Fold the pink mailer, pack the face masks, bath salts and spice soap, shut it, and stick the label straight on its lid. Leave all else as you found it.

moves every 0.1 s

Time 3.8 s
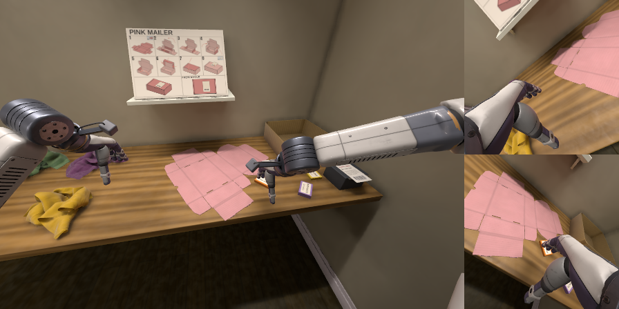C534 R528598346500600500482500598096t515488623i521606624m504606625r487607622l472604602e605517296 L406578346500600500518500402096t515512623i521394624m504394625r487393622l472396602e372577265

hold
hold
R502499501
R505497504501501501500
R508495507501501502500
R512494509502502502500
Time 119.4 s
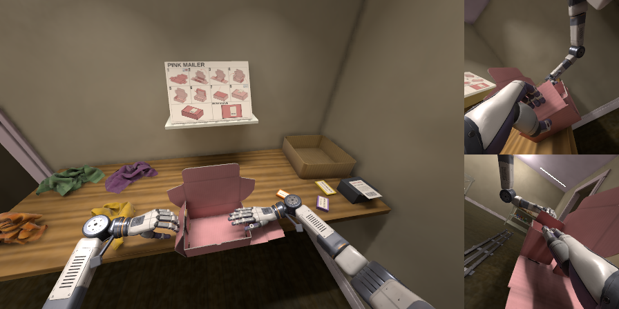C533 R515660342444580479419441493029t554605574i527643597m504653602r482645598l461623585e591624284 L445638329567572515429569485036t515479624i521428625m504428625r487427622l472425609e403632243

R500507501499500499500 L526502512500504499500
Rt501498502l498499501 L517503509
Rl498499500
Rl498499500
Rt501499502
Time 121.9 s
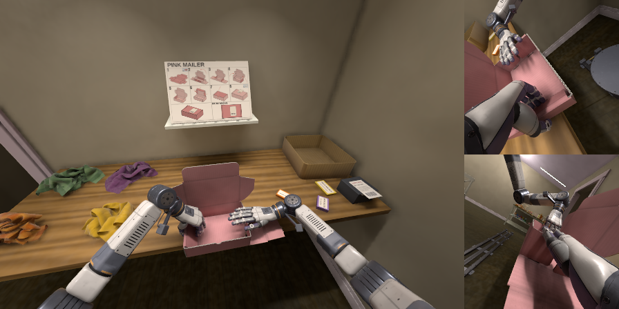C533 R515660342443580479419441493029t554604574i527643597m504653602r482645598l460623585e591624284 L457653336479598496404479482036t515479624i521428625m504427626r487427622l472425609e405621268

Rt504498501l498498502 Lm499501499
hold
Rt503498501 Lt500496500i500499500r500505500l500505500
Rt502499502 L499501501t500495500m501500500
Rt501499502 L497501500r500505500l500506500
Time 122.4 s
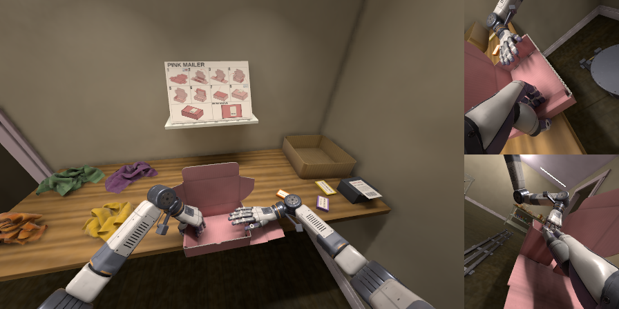C533 R515660342443580479419441493029t554604574i527643597m504653602r482645598l460623585e591624284 L457653336480598497404479482035t515477624i521427625m504427625r487430622l472430609e406621268

Rt500499502 L496502500t500492498i500506499m501503499r500501500l500501500
Rt500499501l499499502 L496502500t501481495i500512498m500507499r500503499
L496501501t503472490i500517496m500510497r500505498
Rt499499501l500498502 L497501501t503476491r500504499
Rt498500502l500496504 L498501500t502476491i499516496m500509498l500503500
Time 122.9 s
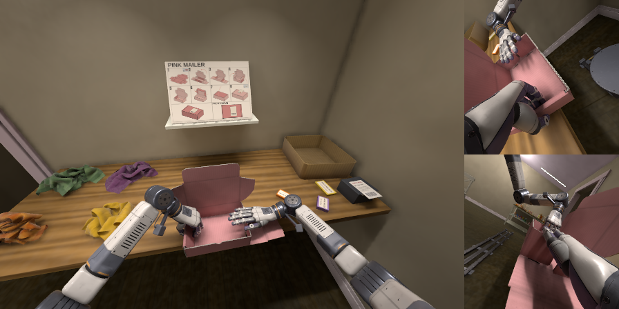C533 R515660342443580479419441493029t552605574i527643597m504653602r482645598l460623586e591624284 L455653335480598497404480482020t516467622i521433624m504432624r487434621l472430609e405621267

L498501500t502478492r501502500
Rt498500502l499499501 Lt502479492i499515496m500508498r501503500l500504500
Rt501498501 Lt503480493i500514496m500507498r500502500l500504500
Rl499500500 Li500514495m500507498l500504500
Rt502498501 Lt502482493r500502500
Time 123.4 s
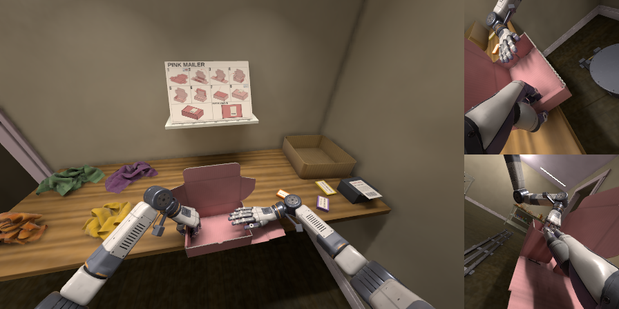C533 R515660342444580479419441493028t550605574i527643597m504653602r482645598l460623585e591624284 L454653335480598496404480482005t516460621i521439624m504439623r488437621l472436609e404621266

Rt500499502 Li499514495m500506498l500503500
Rt501499502 L500500501t502483493
Rt500499502 Lt501490497i499508498m500503499l500501500
Rt499500502 Lt500499500i500500499m501500500r500499500l500499500
Rt498500502l500499501 Lt500502500i500498500m500498500r500497500l500496500
Rt499499502 L500501501t500503500i501496500m500496500r500495500l500494500
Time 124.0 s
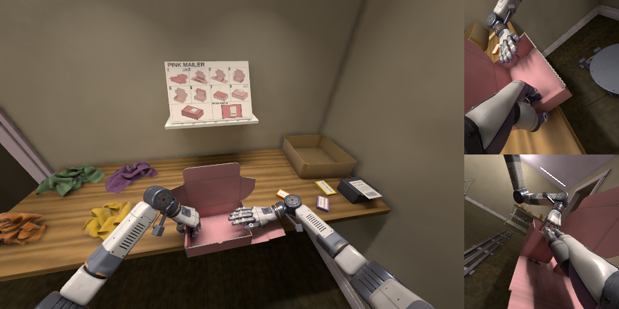C533 R515660342444580479419441493027t550606575i527643597m504653602r482645598l460623585e591624284 L454653335480598497404480482008t516461622i521438624m504438624r488437621l472437609e404621267

Rt502498501 Lt500510500i500492500m500492500r500493500l500490500
Lt500514502i500491501m500493501r500493501l500491500
Rt504498501 Li500495501m500495501
Li500498501m500497501
Rt502499501 Lt499503501
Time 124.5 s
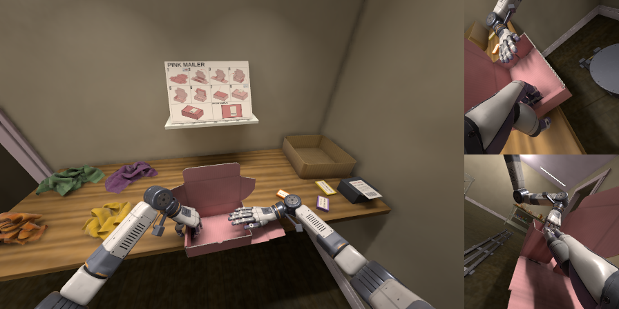C534 R515660342444580479419441493028t550605574i527643597m504653602r482645598l460623585e591624284 L454653335480598497404479482031t516476624i521429625m504430625r488429622l472426609e404621266

hold
hold
L499498500500500498500t500511500i500489500m500489500r499489500l500489500
Rl499499502 L498497500501500495500t500523500i500477500m500479501r500478500l500480498
L497497500502499493500t501528500i500471500m500469500r500473501l499474494
L498498499502499492500t500533494i499468493m500467494r500469495l500475489
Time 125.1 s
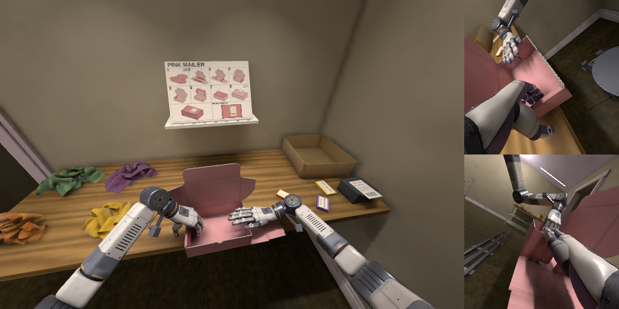C533 R515660342444580479419441493028t549606574i527643597m504653602r482645598l460624584e591624284 L454652335486599498403485482075t515497625i521407626m504408626r488408622l472406607e403622265

Rl499497503 L497499499501499492500t500531490i499467484m500463484r500463484l498471479
Rl499496504 L497501499501500492500t501528483m500475485r500473485
L494504499501500493500t499518486i500487491m500486490
Rl498499501 L491508498501500494500t498510491i501492494m500494495r500493494l499494493
L488512498t499508493
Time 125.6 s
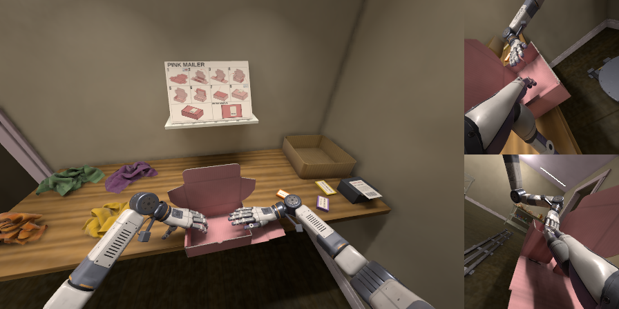C533 R515660342444580479419441493028t549606574i527643597m504653602r482645598l461622586e591624284 L452653334499600500402499481096t514535609i521373610m504371609r488371606l470377586e401623259

Rl498500500 L487516498i500497497r500498498
L492517499
L497518501
L500518501
Rl499499501 L499520500
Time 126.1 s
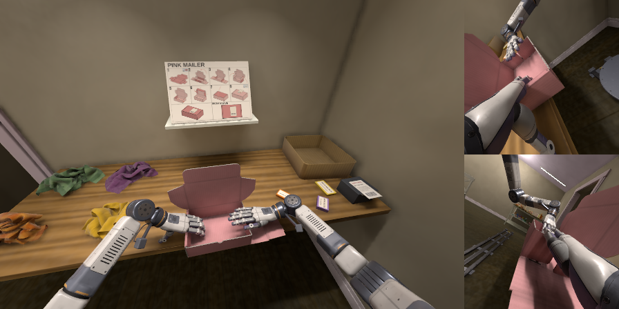C533 R515660343444580479419441493027t549606574i527643597m504653602r482645598l460623585e591624285 L449660334500600502402501481096t515536607i521370607m504370608r488369604l469374582e400625256

L498525499l500501501
L497529499
L497529498l501501502
Ll500500501
Rl500499501
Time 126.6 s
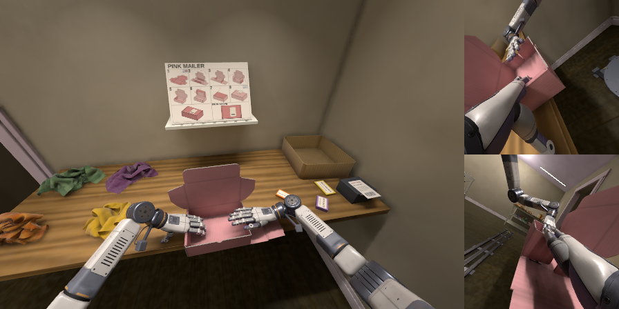C533 R515661343444580479419441493028t549606574i527643597m504653602r482645598l459623585e590624286 L449661336503600505402504481096t515536607i521371607m504370608r488369604l469374582e400626257

Ll501502502
Rl501498502
L495523497494499504500i501499500
L495514497
L495504497
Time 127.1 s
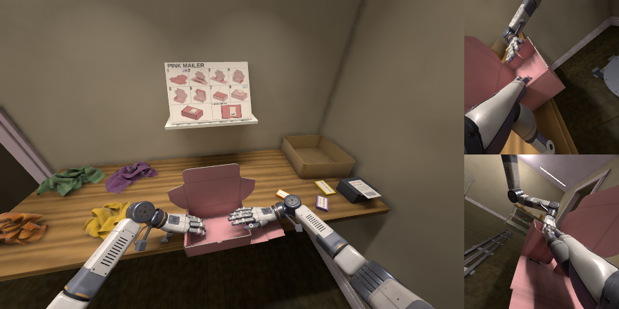C533 R515660343444580479419441494027t549606574i527643597m504653602r482645598l461622586e590624285 L449661335503600504402503481096t515536607i522370607m504370608r488369604l470377585e400625256

L495495498l500499499
L502493500496499504500l500499499
Rt501499502 L513497503497499505500i499500500
L517505504498500505500i499501500l500498498
L510512502
